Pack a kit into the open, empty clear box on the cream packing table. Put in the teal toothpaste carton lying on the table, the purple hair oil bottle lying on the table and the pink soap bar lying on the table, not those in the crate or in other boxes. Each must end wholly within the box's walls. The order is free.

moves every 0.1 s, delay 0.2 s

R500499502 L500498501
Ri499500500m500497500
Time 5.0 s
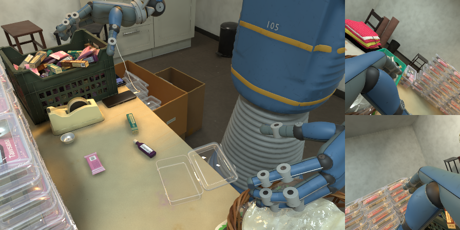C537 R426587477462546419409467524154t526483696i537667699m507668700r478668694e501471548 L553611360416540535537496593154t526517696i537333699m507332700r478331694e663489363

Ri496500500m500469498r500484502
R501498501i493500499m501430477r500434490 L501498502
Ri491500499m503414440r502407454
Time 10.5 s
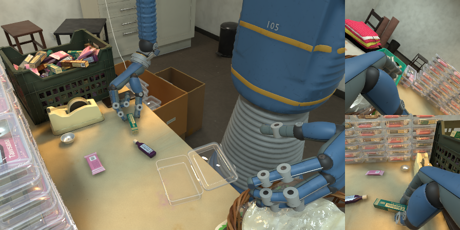C537 R455669479518585450406501466009t528550699i529600700m511570620r482565606e485510532 L553611360416540535537496593154t526517696i537333699m507332700r478331694e663489363

Rt500513495i502488495m500499495r500500495
R501494500t500515495i502487496m500499495r500500495
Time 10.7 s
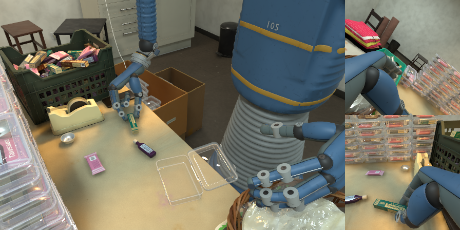C537 R455669479518585450406501466008t528551699i529599700m511570619r482565606e485510532 L553611360416540535537496593154t526517696i537333699m507332700r478331694e663489363

R503482498t500512497i501489497m500500495r500500495
R505467494t501506499i501494499m500500495r500500495
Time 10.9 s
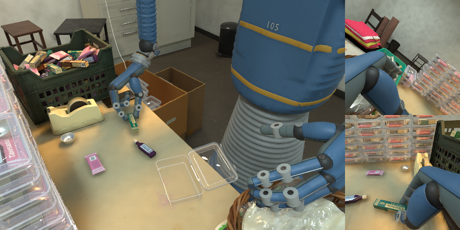C537 R455670479518585450406501466006t527552697i529598699m511570616r482565602e485510532 L553611360416540535537496593154t526517696i537333699m507332700r478331694e663489363

R507454490t501505499i501494499m500500495r500501496
R511448484500500500500t501507498i501492498m500500495r500501496e526454493
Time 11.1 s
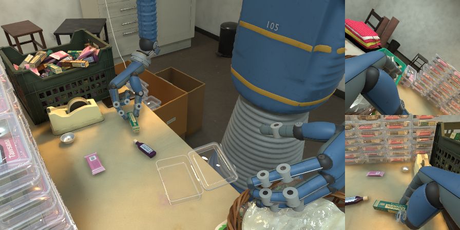C537 R456666478518585450406500467005t526553697i529598699m511570613r482565599e485509532 L553611360416540535537496593154t526517696i537333699m507332700r478331694e663489363

R516448477501502500500t501509498i501491498m500500495r500501496e535453484
R523454467502504500500t502510497i502490497m500500495r500501496e544459472
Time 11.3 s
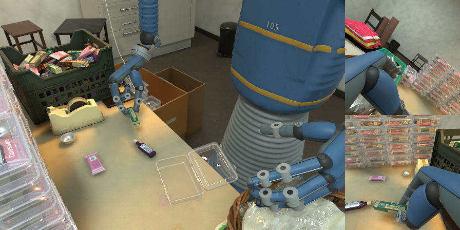C537 R457658476517585450406500467006t527552698i529598700m511570609r482565596e488501532 L553611360416540535537496593154t526517696i537333699m507332700r478331694e663489363

R529465458503506500500t502512497i502488496m500500495r500501497e553468459
R533477452503507500500t502513497i502487496m500501497r500502497e559480449
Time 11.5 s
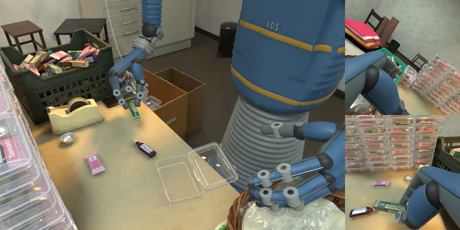C537 R460649472516585450405500469006t527552698i529598700m511570606r482566594e494492529 L553611360416540535537496593154t526517696i537333699m507332700r478331694e663489363

R536487449503508500500m500502498e555489451
R537493448503508501500m500502498r500502499e547495460
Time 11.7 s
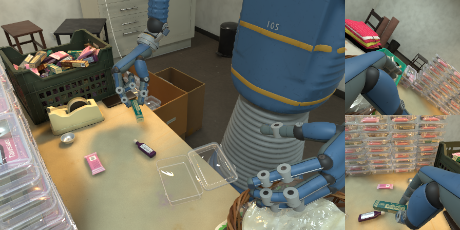C537 R465643464514586451404501473006t527552697i529598700m511570603r482567592e504485523 L553611360416540535537496593154t526517696i537333699m507332700r478331694e663489363

R537494447504508501500t502513496e542498467
R536495447504508501500e543500469
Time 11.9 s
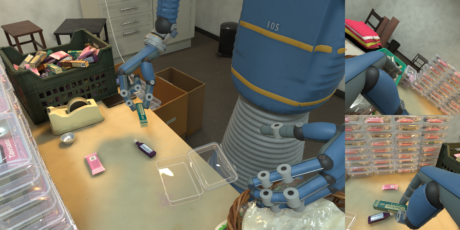C537 R471641454511587452402501479006t527552698i529598700m511571602r482568590e515482513 L553611360415540535537496593154t526517696i537333699m507332700r478331694e663489363

R537494447503509500500e546503468
R536495449503508500500e544506471
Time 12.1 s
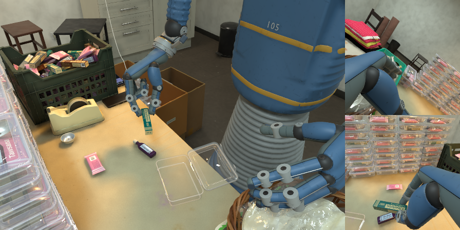C537 R477640444508589454401501485006t527553698i529598700m511572601r482569590e524481507 L553611360416540535537496593154t526517696i537333699m507332700r478331694e663489363

R533496454503507500500e529507479
R529496457502506501500e511509488
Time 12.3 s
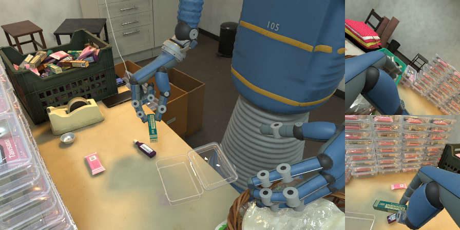C537 R483640435505590456400501491006t527553697i529598700m511572601r482569590e533480501 L553611360416540535537496593154t526517696i537333699m507332700r478331694e663489363

R528496459502506500500e496512492
R529496458502507500500e488517493
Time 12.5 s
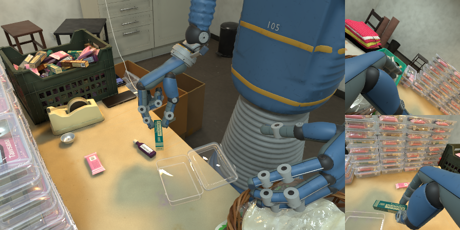C537 R489639426502591458400501496006t527553697i529598700m511572601r482569590e540481496 L553611360416540535537496593154t526517696i537333699m507332700r478331694e663489363

R529495459502506500500e482521494
R527496463502506500500e478525494
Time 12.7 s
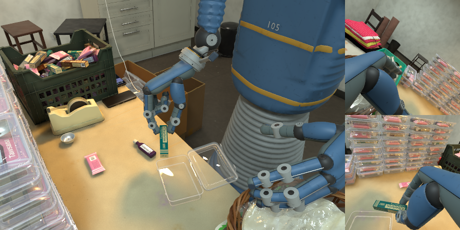C537 R494639418500592460400500500006t527553697i529598700m511572601r482569590e541482495 L553611360416540535537496593154t526517696i537333699m507332700r478331694e663489363

R518497475e480522496
R508498489499501499500
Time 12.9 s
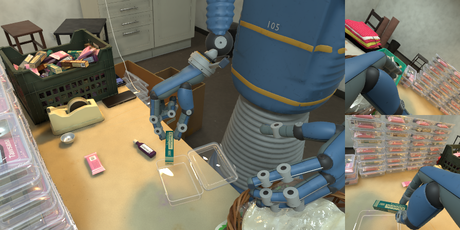C537 R499638410498593462400500505006t527553697i529598700m511572601r482569590e540485494 L553611360416540535537496593154t526517696i537333699m507332700r478331694e663489363

hold
hold
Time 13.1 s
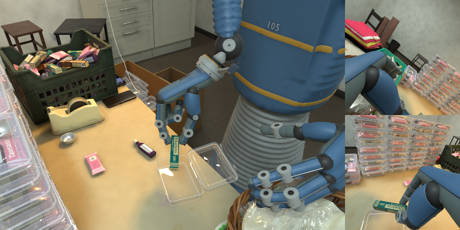C537 R503638406496593464400499508006t527553697i529598700m511572601r482569590e537488493 L553611360416540535537496593154t526517696i537333699m507332700r478331694e663489363

R499498502t503509498i501491497
R500500501t503510498i501489497
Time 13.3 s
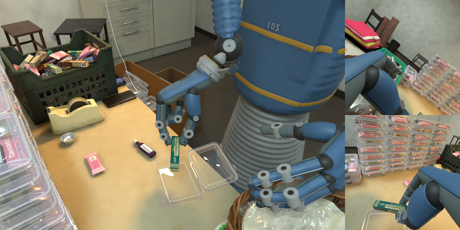C537 R503638405497593463400500508006t527553697i529598700m511572601r482569590e535489493 L553611360416540535537496593154t526517696i537333699m507332700r478331694e663489363

R500512501499501500500t502507498i501493498r500500499e485520495
R499529501498503500500t501505499i500495499e470539494
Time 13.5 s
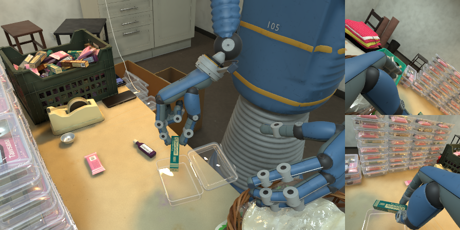C537 R502638406497593462400500507007t528552697i529598699m511572601r482569590e535489494 L553610360416540535537496593154t526517696i537333699m507332700r478331694e663489363

R498542502497503500500e458555494
R497546502497503500500t501507498i501493498e456561497
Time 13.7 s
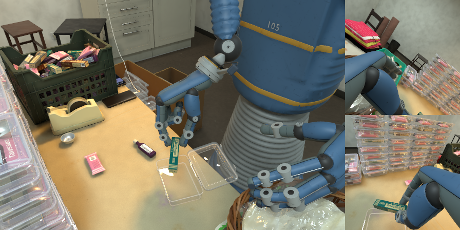C537 R503640405497593462400500508007t528552698i529598700m511572601r482569590e534490493 L553611360416540535537496593154t526517696i537333699m507332700r478331694e663489363

R496540503t501509498i501491498e461557500
R496534504t501510497i501489497e466550504
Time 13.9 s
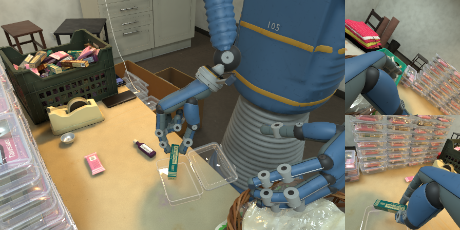C537 R502649405496592461401500510008t528552698i529598700m511572601r482569589e527499492 L553611360416540535537496593154t526517696i537333699m507332700r478331694e663489363

R497526505t502512497i502488497e474542504
R498519504e480534504
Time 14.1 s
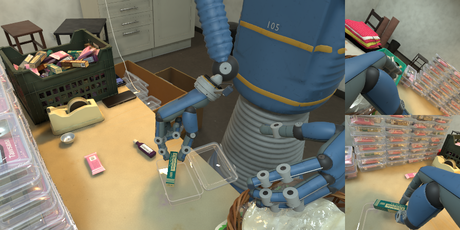C537 R501656405496592461401500511007t528552698i529598700m511572601r482569589e519508493 L553611360416541535537496593154t526517696i537333699m507332700r478331694e663489363

R499511503
Rt502513497i502487496
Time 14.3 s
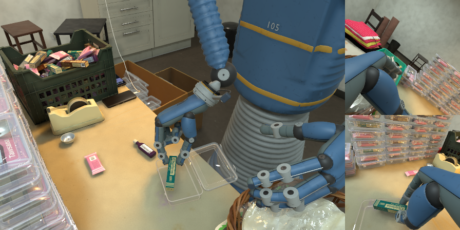C537 R500661406496592460401500511007t528552697i529598700m511572601r482569589e514516494 L553611360416540535537496593154t526517696i537333699m507332700r478331694e663489363

Rt501509498i501490497
Rt500504499i500495498
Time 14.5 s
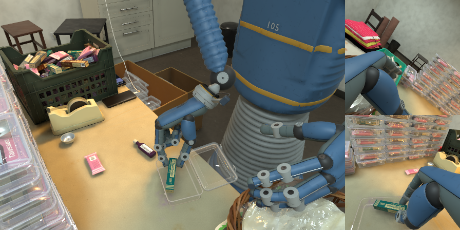C537 R500663406496592460401500511007t528553698i529598700m511572601r482569589e512520494 L553611360416540535537496593154t526517696i537333699m507332700r478331694e663489363

hold
R500499502t501504499i501496499
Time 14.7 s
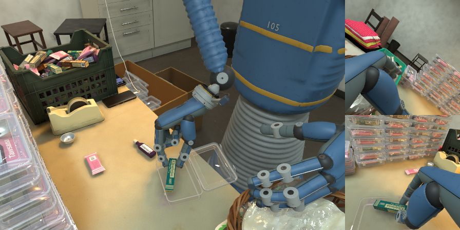C537 R500663406496592460401500511007t528552698i529598700m511572601r482569589e511520494 L553611360416540535537496593154t526517696i537333699m507332700r478331694e663489363

Rt500502500i500498500e497508500
R500500502t501500500i500500501e493513502
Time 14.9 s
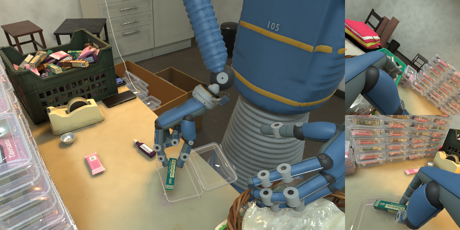C537 R500663406496591460401500511008t528552698i529598699m511572601r482569589e511520495 L553611360416540535537496593154t526517696i537333699m507332700r478331694e663489363

R500499501t500498500i499501500e490515504
R500498501t500497500i499502500e491513504
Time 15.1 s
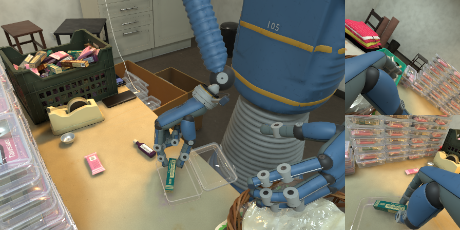C537 R500663406496592460401500511008t528551698i529599700m511572601r482569589e511520495 L553611360416540535537496593154t526517696i537333699m507332700r478331694e663489363

Rt500496500i500504499e493511503
hold
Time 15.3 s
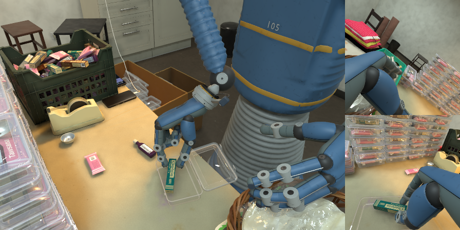C537 R500664406496592460401500511010t528550698i529600700m511572601r482569589e509522496 L553611360416540535537496593154t526517696i537333699m507332700r478331694e663489363

Rt500497500m500498508r500497507
Rt499498500m500499507r500495510
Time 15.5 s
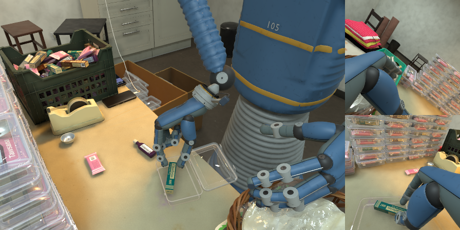C537 R500663406496592460401500511013t528548698i528602700m511572601r482569589e508523497 L553611360416540535537496593154t526517696i537333699m507332700r478331694e663489363

Rm499499512r500497512
Rr500499509
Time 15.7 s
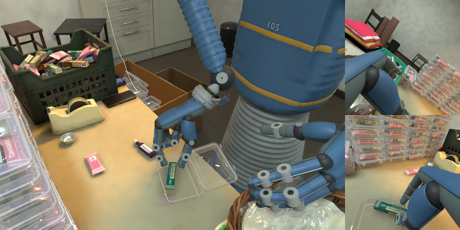C537 R500663406496592460401500511015t527546698i529604699m511570605r482567593e507523497 L553611360416540535537496593154t526517696i537333699m507332700r478331694e663489363

Ri499500500m499501506r500500506
Rm500500504r500500504
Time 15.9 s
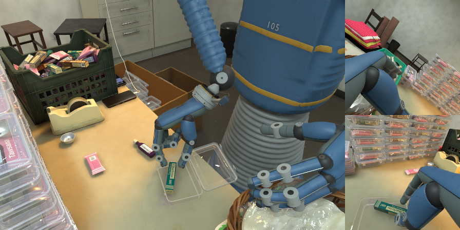C537 R500663406496591460401500511016t527546698i529604700m511570611r482565601e507523497 L553611360416540535537496593154t526517696i537333699m507332700r478331694e663489363

R501498502m500500504
Rm500500504
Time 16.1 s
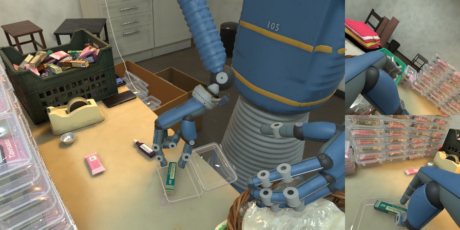C537 R500663406496591460401500511016t527545698i528604700m510571614r482564605e507523497 L553611360416540535537496593154t526517696i537333699m507332700r478331694e663489363

Rm500500503
Rm500500502
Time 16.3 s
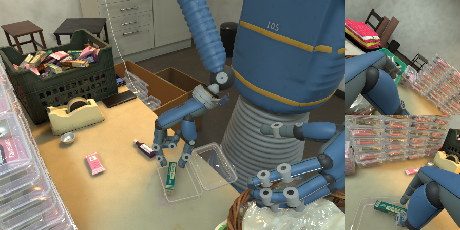C537 R500663406496591460401500511016t527545698i528604700m511570617r482565606e507523497 L553611360416540535537496593154t526517696i537333699m507332700r478331694e663489363

hold
Rm500500501
R500493502i501500500m499500501
R500480502
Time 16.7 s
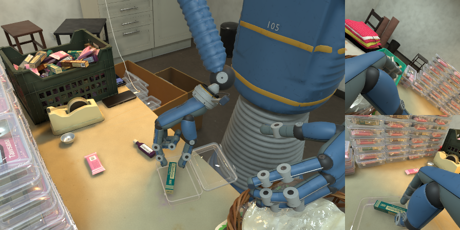C537 R500663406496591460401500511016t527545698i528604700m511570619r482565606e507523497 L553611360416540535537496593154t526517696i537333699m507332700r478331694e663489363

R496469504499497500500
R490466510498491499500
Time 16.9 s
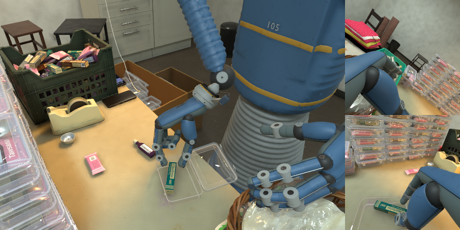C537 R500662406496591460401500511016t527545698i529604700m510570620r482565606e507523497 L553611360416540535537496593154t526517696i537333699m507332700r478331694e663489363

R483474516496485498500
R478485521495481497500
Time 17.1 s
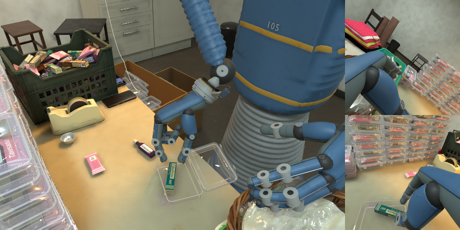C537 R500656407496591459400500509016t527545698i529604700m510570620r482565606e507519499 L553611360416540535537496593154t526517696i537333699m507332700r478331694e663489363

R477494522494479497500
R477501523494479497500
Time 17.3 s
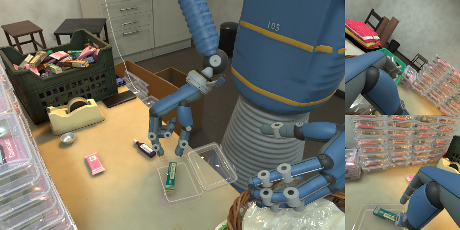C537 R497652409501590457400501499016t527545698i529604700m510570620r482565606e503513505 L553611360416540535537496593154t526517696i537333699m507332700r478331694e663489363

R477503522494479498500
R477505522494479498500
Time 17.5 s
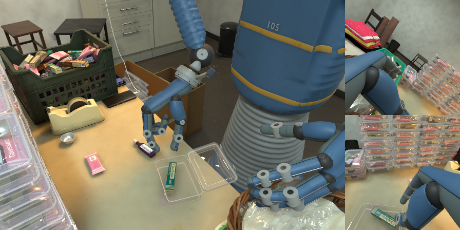C537 R493651413509589454401502485016t527545698i529604700m510570620r482565606e496511514 L553611360416540535537496593154t526517696i537333699m507332700r478331694e663489363

R478504522494479497500
R477505522494479497500
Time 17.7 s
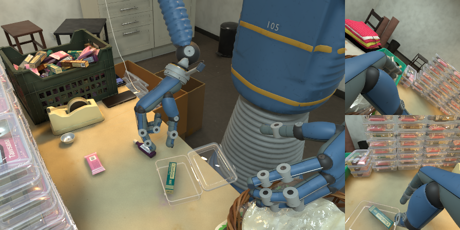C537 R489652416516587453404503472016t527545698i529604700m510570620r482565606e489512523 L553611360416540535537496593154t526517696i537333699m507332700r478331694e663489363

R477504522493479497500
R477505521493480498500
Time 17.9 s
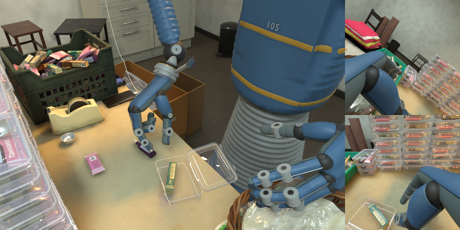C537 R486653420524585453409503459016t527545698i529604700m510570620r482565606e482515533 L553611360416540535537496593154t526517696i537333699m507332700r478331694e663489363

R478504521494482498500m499500500
R481504519494484498500
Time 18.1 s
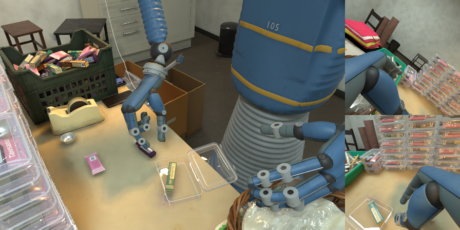C537 R482654423532583454416503446016t527545698i529604700m510570620r482565606e476519545 L553611360416540535537496593154t526517696i537333699m507332700r478331694e663489363

R484503516495487498500
R490502511i501500500m499500500
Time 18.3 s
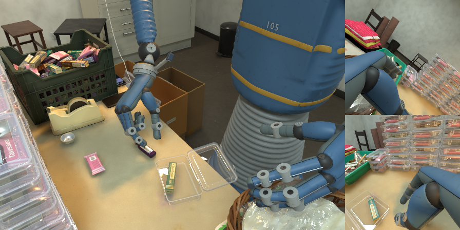C537 R479655426538581456423502436016t527545698i529604700m509570620r482565606e472526555 L553611360416540535537496593154t526517696i537333699m507332700r478331694e663489363

R495500506498498500500
Rm499500500
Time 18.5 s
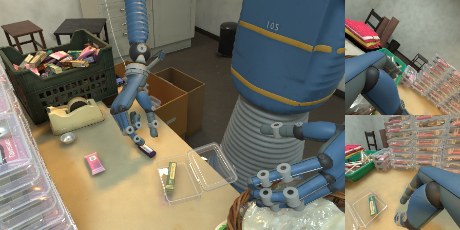C537 R476656429543580458429501430016t527545698i529604700m509570620r482565606e470532563 L553611360416540535537496593154t526517696i537333699m507332700r478331694e663489363

hold
Ri501500500
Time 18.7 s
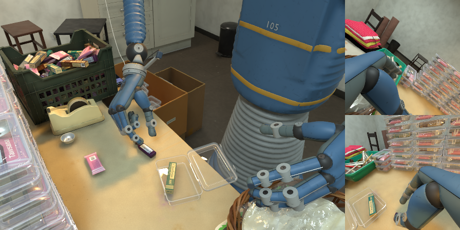C537 R476656430543579457429501429016t527545698i531604700m509570620r482565606e469534567 L553611360416540535537496593154t526517696i537333699m507332700r478331694e663489363

hold
Rm499500500
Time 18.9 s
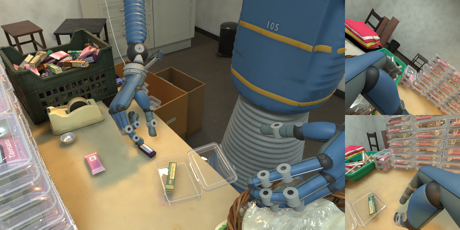C537 R476656430543579457429500430016t527545698i531604700m508570620r482565606e469535567 L553611360416540535537496593154t526517696i537333699m507332700r478331694e663489363

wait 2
R503506498t500494500i499507500
R505514496m499500500
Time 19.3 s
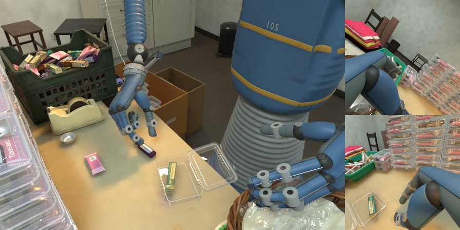C537 R476656430543579457429500430016t527545698i532604700m508570620r482565606e469535567 L553611360416540535537496593154t526517696i537333699m507332700r478331694e663489363

R507522495
R505523495t500498500i500502500
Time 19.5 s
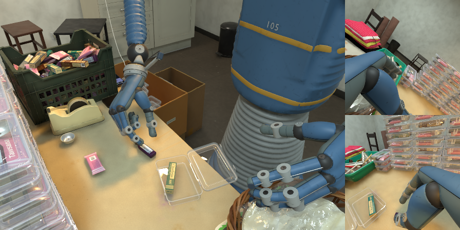C537 R476657429543579457429500430020t527542698i532607700m508570620r482565606e469535567 L553611360416540535537496593154t526517696i537333699m507332700r478331694e663489363

R505522496
R505519497m499500500
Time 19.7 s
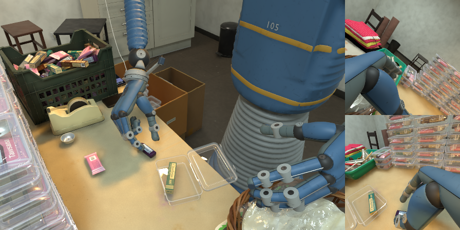C537 R477662428543579457429501430024t527540698i532610700m507570620r482565606e469539565 L553611360416540535537496593154t526517696i537333699m507332700r478331694e663489363

R504515498i500501500
R503511499m499500500
